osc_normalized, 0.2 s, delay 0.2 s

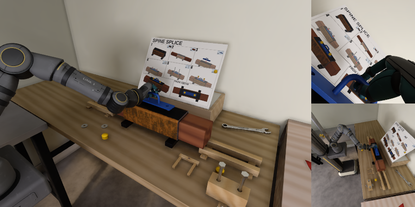R 640 -197 994, 71 -7 -70, 70 -7 71, 0, tips 12 41 102, 18 43 104, 3 37 103. Base. Camera 57 -613 1348, 72 50 -48, 57 -82 -2

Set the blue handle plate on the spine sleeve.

[0.000, 0.003, -0.027, 0.016, 0.010, 0.052, 1.00, 0.000, 0.000, 0.000, 0.000, 0.000, 0.000, 0.000, 0.000, 0.000, 0.000, 0.000, 0.000]
